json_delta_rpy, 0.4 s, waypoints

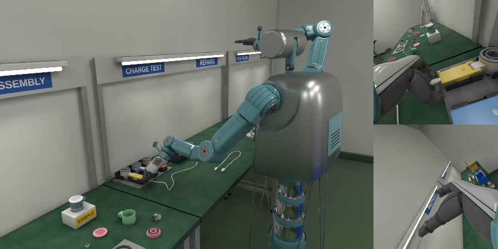R 465 -280 682, 99 15 4, 15 -99 0, 96, tips 15 -12 123, 21 106 124, 4 106 125. L 562 395 23, 36 14 -92, 32 -95 -2, 11, tips 16 -28 106, 17 -66 108, 7 -43 70. Base. Camera -440 1187 656, 65 -71 -26, -74 -67 -2

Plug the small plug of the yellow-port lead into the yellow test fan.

{"right": {"position": {"x": -0.5, "y": -0.1, "z": 0.3}, "rotation": {"roll": -0.1, "pitch": -0.1, "yaw": 0.0}}, "left": {"position": {"x": -3.4, "y": -1.3, "z": -0.1}, "rotation": {"roll": 0.0, "pitch": -0.2, "yaw": -0.9}, "thumb": {"thumb_x": 1.2, "thumb_y": -0.4, "thumb_z": 0.3}, "index": {"index_x": -0.5, "index_y": 0.3, "index_z": -0.2}, "middle": {"middle_x": 0.0, "middle_y": -0.6, "middle_z": 3.7}}, "base": {"forward": 0.1, "left": -0.3, "turn_left": -0.1}}
